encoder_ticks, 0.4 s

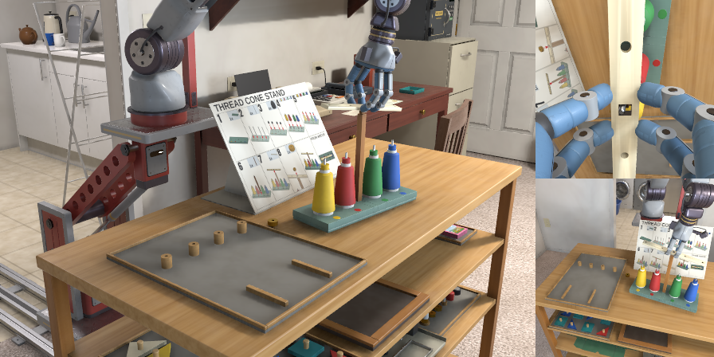R joints -16 41 79 -6 72 26, 794 143 275, -16 -15 -98, 98 -14 -14, 18, tips 18 -16 145, 18 18 145, -18 16 146, -18 -17 146. Torso joints 535. Base. Camera 1521 -1093 564, -61 73 -32, 77 64 0
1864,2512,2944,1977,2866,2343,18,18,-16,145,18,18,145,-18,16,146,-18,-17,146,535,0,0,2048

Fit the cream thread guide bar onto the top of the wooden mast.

1866,2506,2963,1976,2850,2343,3,18,4,136,18,-8,134,-18,-15,130,-18,15,129,535,0,0,2048
